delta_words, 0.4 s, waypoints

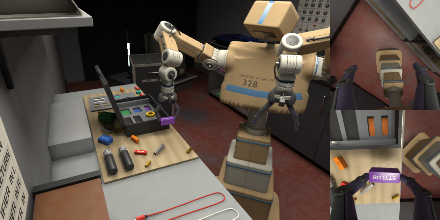R 8 566 1046, -1 100 -1, 95 1 30, 66, tips 0 -43 146, 0 40 147. L 424 457 791, 0 100 0, -92 0 38, 126, tips 0 75 146, 0 -74 147. Base. Camera 686, 0 45 90, 100 1 0

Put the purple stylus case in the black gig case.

R left 50 up 17 away 97 tipaway 1 cw 30 close 15t500514499i500482497 L right 0 tipaway 0 B500500500
